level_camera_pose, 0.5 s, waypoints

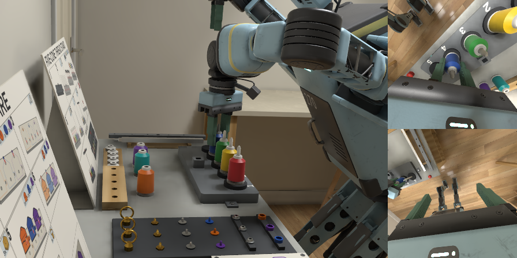R 70 47 1444, 0 100 0, -7 0 100, 110. L 80 311 1108, -1 100 0, -71 0 -71, 33. Base. Camera 383, 2 25 97, 100 -7 0
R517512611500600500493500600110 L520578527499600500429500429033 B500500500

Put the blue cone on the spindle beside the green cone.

L520579527500600500429500429047
